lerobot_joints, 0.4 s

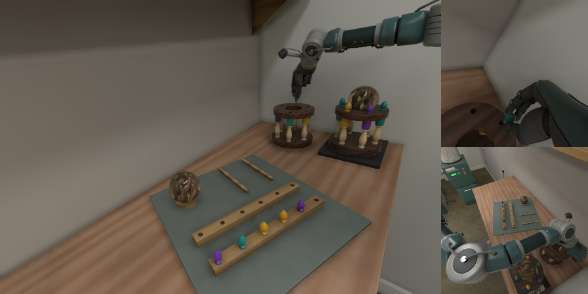R joints 82 68 -86 64 -124 63 -117, 596 -607 194, 3 -1 -100, 53 -85 2, 8, tips 15 35 124, 24 60 126, 5 57 124, -10 43 56, -22 42 51. Torso joints 793. Base. Camera 300 300 421, 57 -70 -44, -80 -60 -9
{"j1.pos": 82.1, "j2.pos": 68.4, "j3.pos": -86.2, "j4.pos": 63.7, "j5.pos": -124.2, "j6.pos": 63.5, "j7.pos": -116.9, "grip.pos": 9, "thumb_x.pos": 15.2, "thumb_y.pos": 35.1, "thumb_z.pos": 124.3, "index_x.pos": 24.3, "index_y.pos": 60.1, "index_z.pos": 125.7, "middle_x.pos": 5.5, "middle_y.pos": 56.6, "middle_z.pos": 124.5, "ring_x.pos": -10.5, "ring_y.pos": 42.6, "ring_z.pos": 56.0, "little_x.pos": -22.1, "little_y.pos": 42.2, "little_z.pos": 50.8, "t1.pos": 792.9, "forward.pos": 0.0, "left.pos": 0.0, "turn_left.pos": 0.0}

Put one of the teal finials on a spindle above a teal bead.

{"j1.pos": 80.7, "j2.pos": 69.1, "j3.pos": -86.2, "j4.pos": 64.4, "j5.pos": -124.1, "j6.pos": 61.3, "j7.pos": -115.4, "grip.pos": 0, "thumb_x.pos": 18.1, "thumb_y.pos": 54.7, "thumb_z.pos": 117.4, "index_x.pos": 21.7, "index_y.pos": 47.7, "index_z.pos": 121.1, "middle_x.pos": 5.4, "middle_y.pos": 50.1, "middle_z.pos": 121.3, "ring_x.pos": -10.7, "ring_y.pos": 42.8, "ring_z.pos": 55.9, "little_x.pos": -21.7, "little_y.pos": 42.2, "little_z.pos": 50.6, "t1.pos": 792.9, "forward.pos": 0.1, "left.pos": 0.0, "turn_left.pos": 0.0}
